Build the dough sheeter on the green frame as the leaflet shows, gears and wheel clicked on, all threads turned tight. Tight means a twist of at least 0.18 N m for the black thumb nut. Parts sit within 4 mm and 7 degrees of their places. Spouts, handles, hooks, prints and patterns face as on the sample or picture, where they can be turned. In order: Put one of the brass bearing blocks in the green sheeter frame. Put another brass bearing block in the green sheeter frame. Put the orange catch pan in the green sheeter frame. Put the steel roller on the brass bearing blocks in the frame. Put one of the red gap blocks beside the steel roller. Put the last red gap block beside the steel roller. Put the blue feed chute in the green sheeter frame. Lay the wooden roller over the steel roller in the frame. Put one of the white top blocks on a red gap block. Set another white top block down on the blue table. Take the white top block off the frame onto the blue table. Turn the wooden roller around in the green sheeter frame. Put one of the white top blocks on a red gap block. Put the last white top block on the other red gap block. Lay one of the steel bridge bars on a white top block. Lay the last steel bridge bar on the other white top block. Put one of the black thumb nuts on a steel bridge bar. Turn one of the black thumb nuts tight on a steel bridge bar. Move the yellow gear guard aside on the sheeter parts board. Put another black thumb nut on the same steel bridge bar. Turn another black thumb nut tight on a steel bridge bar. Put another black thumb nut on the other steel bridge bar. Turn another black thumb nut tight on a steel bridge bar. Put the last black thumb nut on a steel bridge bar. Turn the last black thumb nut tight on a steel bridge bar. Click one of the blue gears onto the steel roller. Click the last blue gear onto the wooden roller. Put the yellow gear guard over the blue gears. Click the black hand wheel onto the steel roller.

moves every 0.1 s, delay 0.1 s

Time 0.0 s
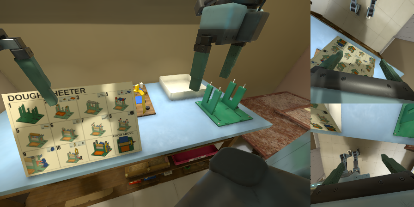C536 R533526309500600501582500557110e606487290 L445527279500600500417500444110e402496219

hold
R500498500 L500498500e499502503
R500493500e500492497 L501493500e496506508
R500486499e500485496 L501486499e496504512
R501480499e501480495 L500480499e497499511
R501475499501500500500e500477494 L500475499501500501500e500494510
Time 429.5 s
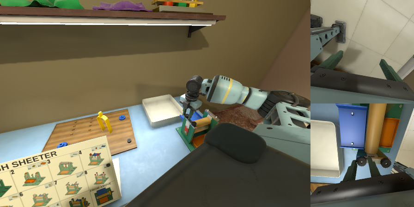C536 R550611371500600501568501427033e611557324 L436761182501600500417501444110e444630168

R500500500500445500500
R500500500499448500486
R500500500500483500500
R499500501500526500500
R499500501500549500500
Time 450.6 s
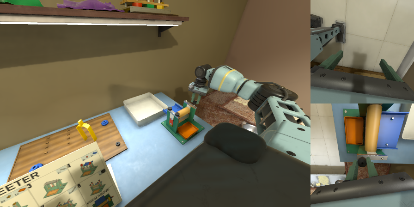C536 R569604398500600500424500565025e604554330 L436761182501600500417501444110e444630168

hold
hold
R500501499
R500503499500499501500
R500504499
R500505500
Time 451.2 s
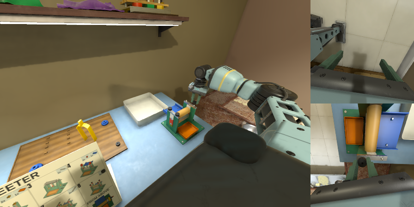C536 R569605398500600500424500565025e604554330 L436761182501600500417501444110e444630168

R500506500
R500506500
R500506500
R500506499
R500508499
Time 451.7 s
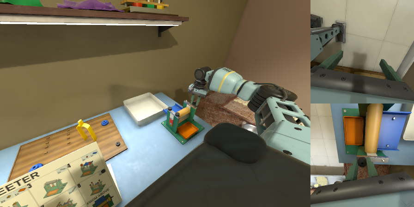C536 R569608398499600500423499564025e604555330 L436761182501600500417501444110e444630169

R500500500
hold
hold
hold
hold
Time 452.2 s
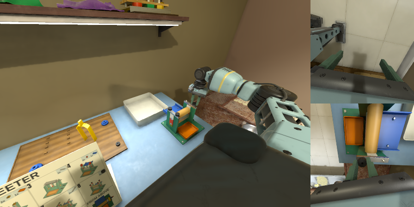C536 R569608398499600500423500564025e604555329 L436761182501600500417501444110e444630168

hold
R500501500
R499502500
R499503500 L500500500
hold
R499504500500500500500
hold
R499503500
hold
R499503501
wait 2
R500503501
hold
R500503500
R500503499
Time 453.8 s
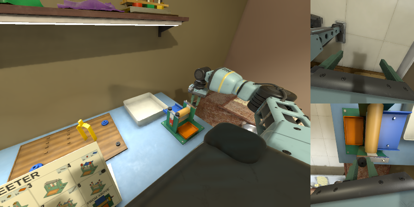C536 R569608398500600500424500564025e604555330 L436761182501600500417501444110e444630169

R499503499
R499502500
R499500501
R499501501
R500503501
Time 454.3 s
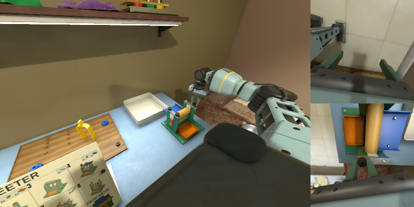C536 R569609398500600500424500564025e604555329 L436761182501600500417501444110e444630168

R500504501
R500504500
hold
R499503500500500500500
hold
R500504500
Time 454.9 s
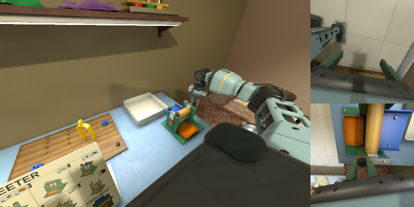C536 R569610398500600500424500564025e604555330 L436761182501600500417501444110e444630169

R500504500499500499500
hold
R501504500
hold
R501503500500500500500
R500500501
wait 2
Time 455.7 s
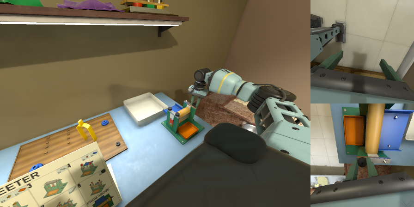C536 R570610398500600500424500564025e604555330 L436761182501600500417501444110e444630168

hold
hold
R500501501500503500500
R500501501500517500500
R500502501500531500500
R500503500500538500500
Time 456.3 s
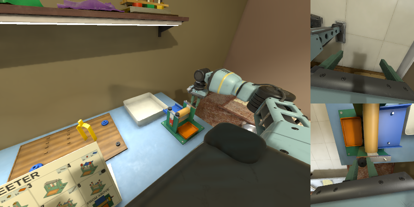C536 R569610398500600500436500577025e604555330 L436761182501600500417501444110e444630169

R500502500500539499500
R501502500500539499500
R501502500501540499500
R501502500500540499500 L500500500
R501502500500539500500
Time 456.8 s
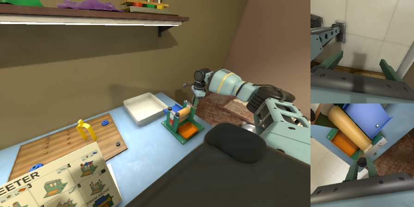C536 R569610398500600500504500600025e604556330 L436761182501600500417501444110e444630168

R501502499500539500500
R501502499500540499500
R501502499500540499500
R500502499500539499500
R500502498500539499500
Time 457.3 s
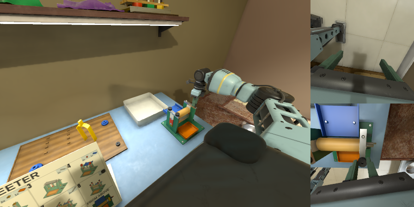C536 R569610398500600500576500565025e604557330 L436761182501600500417501444110e444630168

R500502498500540499500
R500502498500540499500
R500501498500539499500
R500501498500539499500
R499502498500539499500
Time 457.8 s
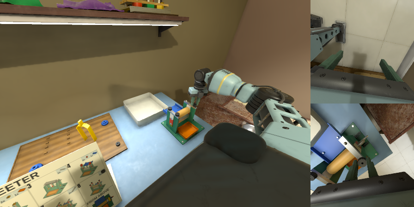C536 R570610398500600500600500504025e604557329 L436761181501600500417501444110e444630168

R499502498500539499500
R499502498500540499500
R499501498500540500500
R498502498499539500500
R498502498499539500500
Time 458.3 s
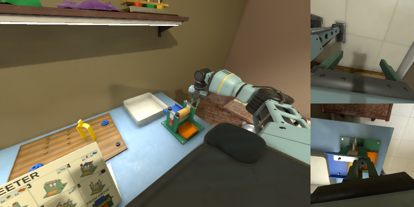C536 R570610398500600500571500430025e604558329 L436761182501600500417501444110e444630168

R498501498500539500500
R498501498500539500500
R498501498500539500500
R498502499500540500500
R497502499500540500500
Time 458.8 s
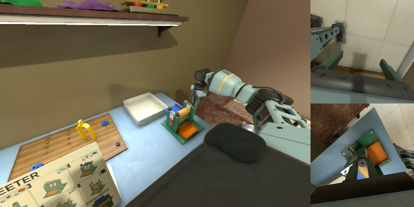C536 R570610398500600500512500401025e604558329 L436761182501600500417501444110e444630168

R497502499500539500500
R497502499500533500500
R498502500500518500500
hold
hold
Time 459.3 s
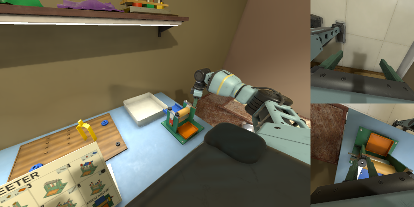C536 R570610398500600500460500408025e604559329 L436761182501600500417501444110e444630169

R500500500
hold
hold
hold
R499500501500496500510
R498501500500477500507
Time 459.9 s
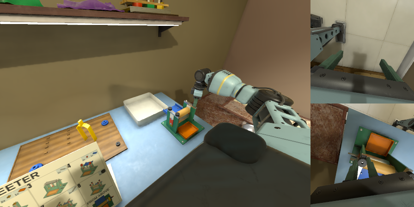C536 R570610398500600500460500408025e604559329 L436761182501600500417501444110e444630168

R498501500499456500500
R499501500499447500500
R500501500500445501500
R500500500500445501500
R501500500499445500500
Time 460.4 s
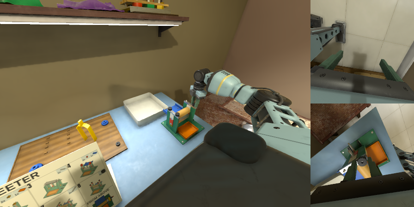C536 R569610398500600500534500406032e604560329 L436761182501600500417501444110e444630168

R500500500499445500500
R500500500500445500500e501496500
R500500500500445500500
R500500500500445500500
R500501499499445501500
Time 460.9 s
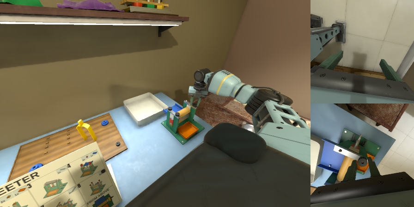C536 R570610398500600500598500482032e604559329 L436761182501600500417501444110e444630168

R500500500499445501500
R500500500500445500500
R500500500500445500500
R501500500499445500500
R500501500499445500500
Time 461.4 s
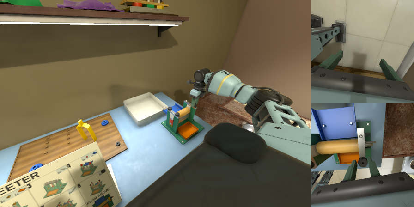C536 R569610398500600500565500576032e604559329 L436761182501600500417501444110e444630168

R500501500500445500500e501496500
R500500500500445501500
R500499500500445501500
R500500500500453500487
R500500500500491500500
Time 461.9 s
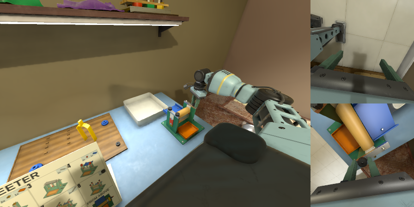C536 R570610398500600500467500594032e604558329 L436761182501600500417501444110e444630168

R500500500500532500500
R500500500500552500500
R500500500500556499500
R500500500500555499492
R500500499501555500500e501498500
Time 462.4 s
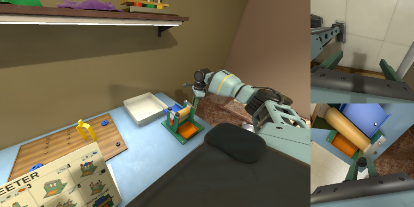C536 R570610398500600500514500599026e604559329 L436761181501600500417501444110e444630168

R500500499501555500500
R500500499500555499500
R499500499500555499500
R499500499500555499500
R499500499500555499500
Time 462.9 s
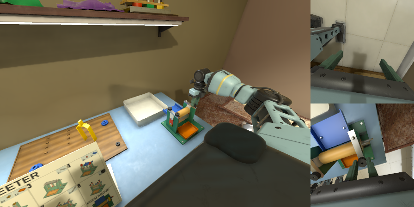C536 R570610398500600500593500538025e603559329 L436761182501600500417501444110e444630169

R499500499500555499500e501497499
R499500499500555499500
R499500499500555499500
R499500499500555499500
R498500499500555499500
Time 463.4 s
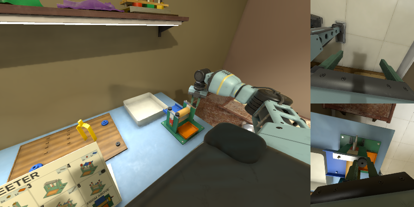C536 R570610398500600500579500439025e604559329 L436761182501600500417501444110e444630168

R498500499500555499500
R498500499500555500500
R498500499500555500500
R498500499500551500500
R498500500500532500500
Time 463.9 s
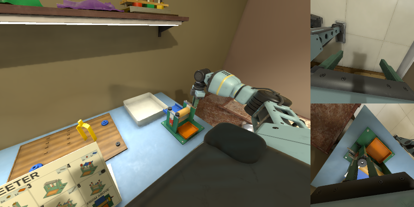C536 R570610398500600500487500401025e604560329 L436761182501600500417501444110e444630168

R498500500500511500500
hold
R498500500500500500500
hold
hold
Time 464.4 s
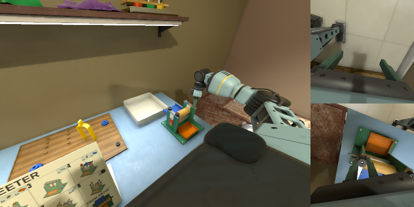C536 R570610398500600499459500409025e603560329 L436761182501600500417501444110e444630168

R498500500500476500510e501497499
R498500500500453501507
R499499500500444501500
R501500500500444500500
R501500500500445500500
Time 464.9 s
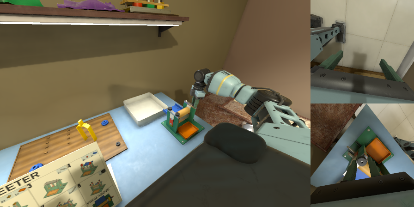C536 R569610398500600500513500401032e604560329 L436761182501600500417501444110e444630168

R500500500499445500500
R500500500499445500500
R500500500500445500500e501496500
R500500500500445501500
R500499500499445501500
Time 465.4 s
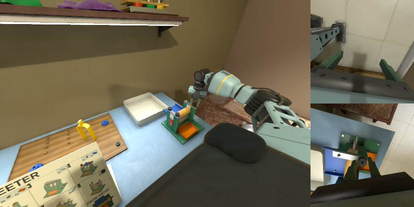C536 R570610398501600500592499462032e604559329 L436761182501600500417501444110e444630168

R500500500499445500500
R500500500500445500500
R500500500500445500500
R500500500500445500500
R500501500499444500500
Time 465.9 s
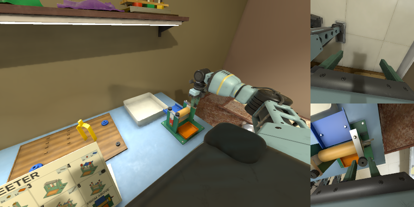C536 R570610398500600500580500560032e604559329 L436761182501600500417501444110e444630168

R500501500499444500500
R500500500500445501500e501496500
R500499500500445501500
R500499500500445500500
R500501500499453500487
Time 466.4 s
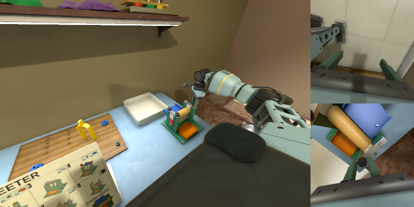C536 R569610398500600500487500599032e604558329 L435761182501600500417501444110e444630169

R500500500500491500500
R500500500500532500500
R500500500500552500500
R500500500501556499500
R500500500500555499490e500498500
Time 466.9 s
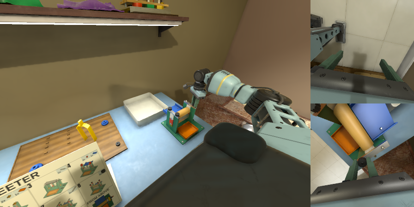C536 R569610398500600500493500600026e604559330 L436761182501600500417501444110e444630169

R500500499500555500500
R500500499501555500500
R500500499501555499500
R500500499500555499500
R500500498500555499500
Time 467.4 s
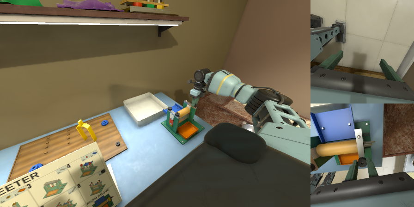C536 R569610398500600500582500557026e604559329 L436761181501600500417501444110e444630168

R499500498500555499500
R499500498500555499500
R499500498500555499500e500498500
R499500498500555499500
R498500498500555499500
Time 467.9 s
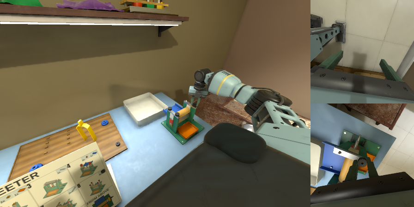C536 R570610399499600500590501457026e604559329 L435761182501600500417501444110e444630169

R498500498500555499500
R498500498499555499500
R498500499499555500500
R498500499500555500500
R498500499500551500500e500498501
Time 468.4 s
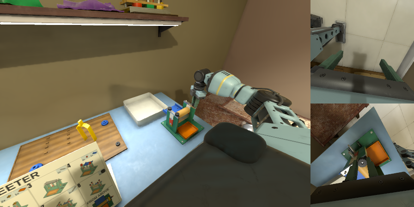C536 R570611399500600500508500400026e604560329 L435761182501600500417501444110e443630169

R497500500500532500500
hold
R498500500500502500500
R498500500500500500500
R499500500
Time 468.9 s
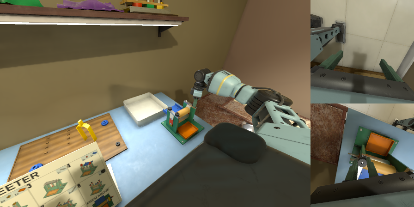C536 R570610398500600500459500409026e604559329 L436761182501600500417501444110e444630168

hold
hold
hold
R500500500500500500500
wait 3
R500500500500496500510
R499500500500477500507
R498500500499458500500
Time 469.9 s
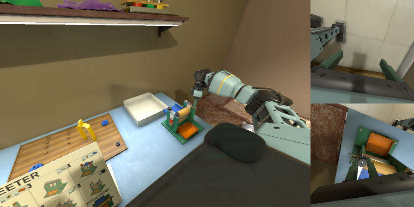C536 R570610398500600500461500408030e604559329 L436761182501600500417501444110e444630168

R498500500499448500500
R499500500500445501500
R500500500500445501500
R501500500500445500500
R500500500499445500500
